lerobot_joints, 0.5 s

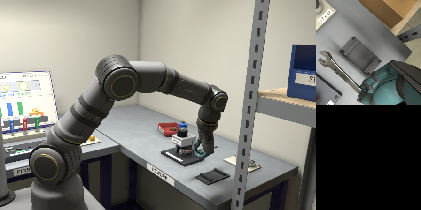R joints 47 29 39 87 -5 70 86, 504 -57 89, 9 77 -64, -6 -63 -77, 0, tips 13 31 104, 20 43 105, 6 43 105. Torso joints 527. Base. Camera -156 -685 466, 60 77 -24, 80 -60 4
{"j1.pos": 47.0, "j2.pos": 29.5, "j3.pos": 39.5, "j4.pos": 86.7, "j5.pos": -5.0, "j6.pos": 70.2, "j7.pos": 86.3, "grip.pos": 0, "thumb_x.pos": 12.7, "thumb_y.pos": 31.2, "thumb_z.pos": 104.4, "index_x.pos": 19.9, "index_y.pos": 43.2, "index_z.pos": 105.2, "middle_x.pos": 5.9, "middle_y.pos": 42.8, "middle_z.pos": 104.6, "t1.pos": 526.7, "forward.pos": 0.0, "left.pos": 0.0, "turn_left.pos": 0.0}

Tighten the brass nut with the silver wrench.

{"j1.pos": 63.2, "j2.pos": 23.2, "j3.pos": 52.4, "j4.pos": 98.4, "j5.pos": 17.2, "j6.pos": 72.0, "j7.pos": 72.0, "grip.pos": 0, "thumb_x.pos": 13.8, "thumb_y.pos": 46.7, "thumb_z.pos": 98.3, "index_x.pos": 17.4, "index_y.pos": 34.0, "index_z.pos": 101.3, "middle_x.pos": 4.8, "middle_y.pos": 36.1, "middle_z.pos": 101.2, "t1.pos": 527.7, "forward.pos": -0.1, "left.pos": -0.1, "turn_left.pos": 0.0}
